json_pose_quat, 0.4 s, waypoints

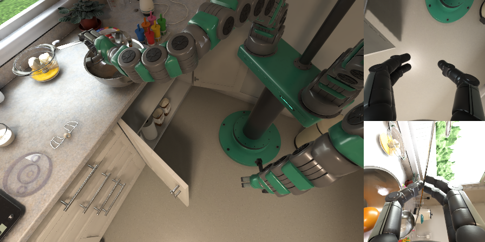R 875 -250 996, 46 -88 -5, -5 -9 99, 0, tips 0 -9 145, 12 8 146, -12 4 146. L 478 374 564, -10 -13 -99, -91 42 4, 55, tips 0 36 145, 12 -36 147, -12 -35 146. Camera 804 401 1395, -19 -46 -87, -90 43 -4
{"right": {"position": [0.875, -0.250, 0.996], "rotation": [0.660, 0.712, 0.142, 0.194], "gripper": 0.000, "thumb": [0.000, -0.009, 0.145], "index": [0.012, 0.008, 0.146], "middle": [-0.012, 0.004, 0.146]}, "left": {"position": [0.478, 0.374, 0.564], "rotation": [0.077, 0.538, -0.839, 0.028], "gripper": 0.055, "thumb": [0.000, 0.036, 0.145], "index": [0.012, -0.036, 0.147], "middle": [-0.012, -0.035, 0.146]}}

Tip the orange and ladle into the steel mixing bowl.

{"right": {"position": [0.850, -0.255, 1.024], "rotation": [0.630, 0.718, 0.023, 0.294], "thumb": [0.000, 0.012, 0.134], "index": [0.012, -0.012, 0.135], "middle": [-0.012, -0.006, 0.141]}, "left": {"thumb": [0.000, 0.037, 0.145], "index": [0.012, -0.036, 0.146], "middle": [-0.012, -0.036, 0.146]}}
